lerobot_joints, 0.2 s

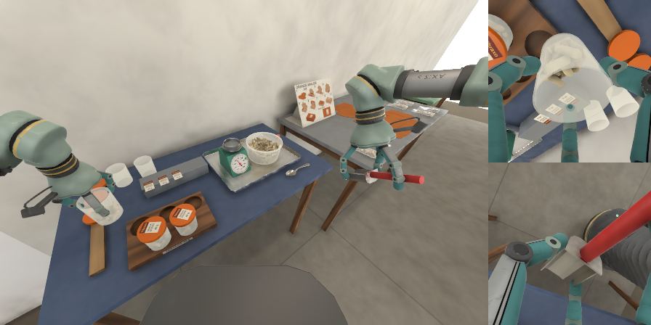R joints 127 40 -132 89 -111 131 45, 444 -370 1048, -35 -31 -88, -55 83 -7, 89, tips 0 -11 147, 68 41 144, -54 42 145. L joints 96 77 -84 122 -136 124 111, 394 421 979, 12 13 -98, -34 94 8, 71, tips 0 44 147, 38 -21 147, -37 -21 146. Torso joints 325. Base. Head 0 40. Camera 108 1 1369, 76 0 -65, 0 -100 0
{"right_j1.pos": 127.3, "right_j2.pos": 39.9, "right_j3.pos": -132.2, "right_j4.pos": 89.3, "right_j5.pos": -111.4, "right_j6.pos": 130.6, "right_j7.pos": 45.4, "right_grip.pos": 63, "right_thumb_x.pos": 0.0, "right_thumb_y.pos": -10.7, "right_thumb_z.pos": 147.1, "right_index_x.pos": 68.0, "right_index_y.pos": 40.7, "right_index_z.pos": 144.2, "right_middle_x.pos": -53.6, "right_middle_y.pos": 41.6, "right_middle_z.pos": 145.2, "left_j1.pos": 95.9, "left_j2.pos": 76.9, "left_j3.pos": -83.8, "left_j4.pos": 122.0, "left_j5.pos": -136.0, "left_j6.pos": 124.0, "left_j7.pos": 110.6, "left_grip.pos": 50, "left_thumb_x.pos": 0.0, "left_thumb_y.pos": 43.8, "left_thumb_z.pos": 146.6, "left_index_x.pos": 37.7, "left_index_y.pos": -20.8, "left_index_z.pos": 146.8, "left_middle_x.pos": -37.5, "left_middle_y.pos": -21.0, "left_middle_z.pos": 146.4, "t1.pos": 324.8, "forward.pos": 0.0, "left.pos": 0.0, "turn_left.pos": 0.0, "pan.pos": 0.0, "tilt.pos": 40.1}

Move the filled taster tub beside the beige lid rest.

{"right_j1.pos": 127.2, "right_j2.pos": 39.8, "right_j3.pos": -132.3, "right_j4.pos": 89.1, "right_j5.pos": -111.4, "right_j6.pos": 130.6, "right_j7.pos": 45.2, "right_grip.pos": 53, "right_thumb_x.pos": 0.0, "right_thumb_y.pos": 11.7, "right_thumb_z.pos": 133.4, "right_index_x.pos": 65.9, "right_index_y.pos": 30.9, "right_index_z.pos": 146.2, "right_middle_x.pos": -48.4, "right_middle_y.pos": 20.5, "right_middle_z.pos": 146.8, "left_j1.pos": 95.9, "left_j2.pos": 76.8, "left_j3.pos": -83.8, "left_j4.pos": 121.9, "left_j5.pos": -136.0, "left_j6.pos": 124.0, "left_j7.pos": 110.6, "left_grip.pos": 39, "left_thumb_x.pos": 0.0, "left_thumb_y.pos": 38.2, "left_thumb_z.pos": 146.0, "left_index_x.pos": 31.5, "left_index_y.pos": -16.2, "left_index_z.pos": 145.8, "left_middle_x.pos": -31.3, "left_middle_y.pos": -16.4, "left_middle_z.pos": 145.4, "t1.pos": 324.9, "forward.pos": -20.2, "left.pos": 55.7, "turn_left.pos": -6.2, "pan.pos": 0.1, "tilt.pos": 40.1}
